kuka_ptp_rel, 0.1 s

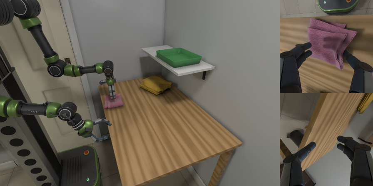R joints 11 -36 114 -15 -53 -33, 371 -266 855, 83 10 -54, 41 56 72, 56, tips 0 -37 146, 12 36 146, -12 36 147. L joints -15 4 90 -20 -98 -81, 472 104 840, -3 -34 -94, 6 94 -34, 76, tips 0 47 145, 12 -46 147, -12 -46 147. Torso joints 719. Base. Camera 367 -887 1457, 27 81 -52, 94 -33 -3

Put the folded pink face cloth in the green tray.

R: PTP_REL {A1 -3.12, A2 -0.06, A3 0.19, A4 -1.94, A5 -1.37, A6 3.19}
R: GRIP(46.0)
L: PTP_REL {A1 0.06, A2 -0.08, A3 0.28, A4 -0.57, A5 -0.16, A6 -0.17}
L: GRIP(76.4)
